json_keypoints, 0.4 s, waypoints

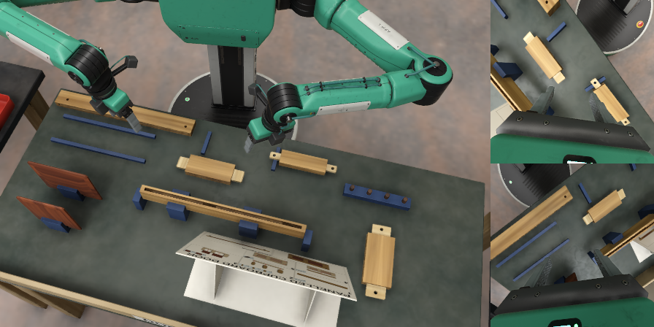R 472 -200 217, 2 19 -98, 55 82 17, 85. L 469 156 149, -2 -23 -97, -54 82 -19, 71. Base. Camera 1111 188 1244, -47 -6 -88, -11 99 -1
{"right": {"points": [469.4, -222.7, 335.1, 442.9, -243.3, 208.5, 500.9, -157.5, 226.0]}, "left": {"points": [471.4, 183.9, 265.8, 444.4, 193.4, 140.7, 493.2, 118.5, 157.6]}, "base": [0.0, 0.0, 0.000]}

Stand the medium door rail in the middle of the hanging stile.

{"right": {"points": [470.8, -157.9, 278.2, 431.8, -146.2, 153.7, 520.3, -93.9, 175.2]}, "left": {"points": [460.0, 257.7, 227.4, 418.6, 234.4, 108.1, 494.0, 186.7, 126.0]}}
